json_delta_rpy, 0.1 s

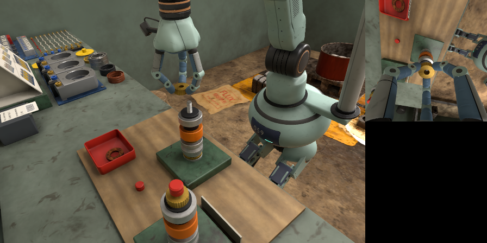R 471 62 1105, 1 0 -100, -97 25 -1, 29, tips 0 -21 146, 20 12 146, -20 13 146. Base. Camera 734 474 1365, -43 -68 -60, -81 58 -7

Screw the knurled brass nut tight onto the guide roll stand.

{"arm": {"position": {"x": -1.3, "y": 5.4, "z": -4.6}, "rotation": {"roll": -0.2, "pitch": 0.4, "yaw": 1.6}, "grip": 0.10}}
